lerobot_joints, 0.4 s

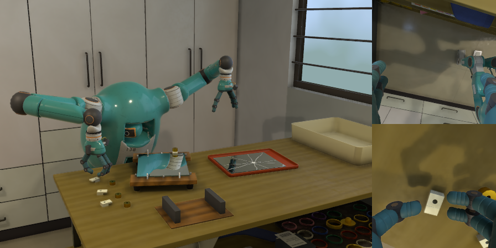R joints 109 109 -78 129 -78 80 -162, 392 -351 26, 0 0 -100, 89 45 1, 31, tips 0 -24 130, 12 23 131, -12 24 131. L joints 127 137 -70 127 -61 109 -67, 270 450 171, -1 0 -100, 0 -100 0, 126, tips 0 75 145, 12 -74 147, -12 -74 147. Torso joints 340. Base. Camera 1829 -1001 640, -77 59 -26, 61 79 0
{"right_j1.pos": 109.5, "right_j2.pos": 109.1, "right_j3.pos": -78.3, "right_j4.pos": 129.2, "right_j5.pos": -78.0, "right_j6.pos": 80.4, "right_j7.pos": -161.6, "right_grip.pos": 25, "right_thumb_x.pos": 0.0, "right_thumb_y.pos": -24.4, "right_thumb_z.pos": 129.6, "right_index_x.pos": 11.5, "right_index_y.pos": 23.5, "right_index_z.pos": 130.5, "right_middle_x.pos": -11.5, "right_middle_y.pos": 23.9, "right_middle_z.pos": 130.7, "left_j1.pos": 127.0, "left_j2.pos": 136.7, "left_j3.pos": -69.6, "left_j4.pos": 126.6, "left_j5.pos": -61.1, "left_j6.pos": 109.2, "left_j7.pos": -66.6, "left_grip.pos": 100, "left_thumb_x.pos": 0.0, "left_thumb_y.pos": 75.1, "left_thumb_z.pos": 145.4, "left_index_x.pos": 11.5, "left_index_y.pos": -74.0, "left_index_z.pos": 146.6, "left_middle_x.pos": -11.5, "left_middle_y.pos": -74.0, "left_middle_z.pos": 146.6, "t1.pos": 340.2, "forward.pos": 0.0, "left.pos": 0.0, "turn_left.pos": 0.0}

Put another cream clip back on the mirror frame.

{"right_j1.pos": 106.4, "right_j2.pos": 108.0, "right_j3.pos": -79.9, "right_j4.pos": 129.7, "right_j5.pos": -81.6, "right_j6.pos": 77.1, "right_j7.pos": -158.5, "right_grip.pos": 25, "right_thumb_x.pos": 0.0, "right_thumb_y.pos": -24.4, "right_thumb_z.pos": 129.5, "right_index_x.pos": 11.5, "right_index_y.pos": 23.6, "right_index_z.pos": 130.4, "right_middle_x.pos": -11.5, "right_middle_y.pos": 24.0, "right_middle_z.pos": 130.6, "left_j1.pos": 127.0, "left_j2.pos": 136.7, "left_j3.pos": -69.6, "left_j4.pos": 126.6, "left_j5.pos": -61.1, "left_j6.pos": 109.2, "left_j7.pos": -66.6, "left_grip.pos": 100, "left_thumb_x.pos": 0.0, "left_thumb_y.pos": 75.1, "left_thumb_z.pos": 145.4, "left_index_x.pos": 11.5, "left_index_y.pos": -74.0, "left_index_z.pos": 146.6, "left_middle_x.pos": -11.5, "left_middle_y.pos": -74.0, "left_middle_z.pos": 146.6, "t1.pos": 340.2, "forward.pos": 0.0, "left.pos": 0.0, "turn_left.pos": 0.0}
